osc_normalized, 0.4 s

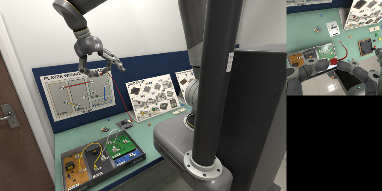R 450 258 1237, 20 -29 -93, -25 -94 24, 17, tips 0 -24 159, 30 102 172, 0 16 160, -30 102 173. Base. Camera -227 402 1380, 82 -44 -37, -49 -87 -5

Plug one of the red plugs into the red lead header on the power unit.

[0.000, 0.000, 0.000, 0.000, 0.000, 0.000, 0.98, 0.000, 0.000, 0.000, 0.000, 0.000, 0.000, 0.000, 0.000, 0.000, 0.000, 0.000, 0.000, 0.000, 0.000, 0.000]
